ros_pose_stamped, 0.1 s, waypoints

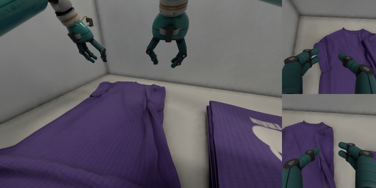R 560 -9 192, 53 -2 -85, -4 -100 -1, 46, tips 0 -32 145, 12 31 146, -12 31 146. L 616 289 184, 50 -12 -86, -21 -98 1, 46, tips 0 32 146, 12 -31 147, -12 -31 146. Base. Head 10 30. Camera 197 16 260, 85 15 -50, 17 -99 0
right_pose: {position: {x: 0.5602, y: -0.0085, z: 0.1923}, orientation: {x: 0.961, y: -0.022, z: 0.275, w: 0.003}}
right_gripper: {position: 0.0461}
right_thumb: {thumb_x: 0.0000, thumb_y: -0.0322, thumb_z: 0.1453}
right_index: {index_x: 0.0115, index_y: 0.0310, index_z: 0.1464}
right_middle: {middle_x: -0.0115, middle_y: 0.0310, middle_z: 0.1464}
left_pose: {position: {x: 0.6162, y: 0.2893, z: 0.1837}, orientation: {x: 0.958, y: -0.101, z: 0.266, w: 0.032}}
left_gripper: {position: 0.0464}
left_thumb: {thumb_x: 0.0000, thumb_y: 0.0322, thumb_z: 0.1456}
left_index: {index_x: 0.0115, index_y: -0.0314, index_z: 0.1469}
left_middle: {middle_x: -0.0115, middle_y: -0.0312, middle_z: 0.1463}
base: {forward: 0.0000, left: 0.0000, turn_left: 0.000}
head: {pan: 0.173, tilt: 0.525}

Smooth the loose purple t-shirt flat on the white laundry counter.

right_pose: {position: {x: 0.5643, y: -0.0027, z: 0.1873}, orientation: {x: 0.961, y: -0.021, z: 0.276, w: 0.003}}
right_gripper: {position: 0.0411}
right_thumb: {thumb_x: 0.0000, thumb_y: -0.0282, thumb_z: 0.1453}
right_index: {index_x: 0.0115, index_y: 0.0280, index_z: 0.1464}
right_middle: {middle_x: -0.0115, middle_y: 0.0280, middle_z: 0.1464}
left_pose: {position: {x: 0.6162, y: 0.2893, z: 0.1797}, orientation: {x: 0.960, y: -0.098, z: 0.261, w: 0.028}}
left_gripper: {position: 0.0462}
left_thumb: {thumb_x: 0.0000, thumb_y: 0.0312, thumb_z: 0.1456}
left_index: {index_x: 0.0115, index_y: -0.0304, index_z: 0.1469}
left_middle: {middle_x: -0.0115, middle_y: -0.0314, middle_z: 0.1467}
base: {forward: -0.0006, left: 0.0000, turn_left: 0.000}
head: {pan: 0.173, tilt: 0.524}
